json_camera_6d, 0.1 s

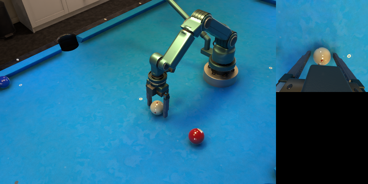R 78 66 1084, 4 75 66, -65 -48 59, 80. Camera 815, -8 -73 -68
{"arm": {"position": [0.078, 0.066, 1.084], "rotation": [-0.756, 0.455, -0.470, -0.653, -0.479, 0.587], "gripper": 0.080}}

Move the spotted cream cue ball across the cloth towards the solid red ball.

{"arm": {"position": [0.075, 0.042, 1.062], "rotation": [-0.757, 0.454, -0.471, -0.652, -0.479, 0.587], "gripper": 0.079}}
